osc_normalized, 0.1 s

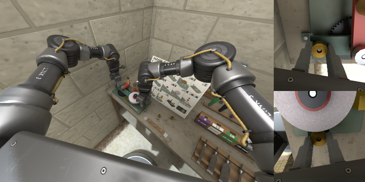R 482 47 68, -1 0 -100, 93 -38 -1, 26. L 629 292 67, 0 0 -100, -71 -71 0, 27. Base. Camera 127 16 618, 64 14 -76, 21 -98 0

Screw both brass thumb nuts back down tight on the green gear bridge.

[-0.006, 0.009, 0.000, 0.000, 0.002, -0.311, 0.99, 0.000, 0.000, 0.000, 0.000, -0.001, -0.298, 1.00, 0.000, 0.000, 0.000]
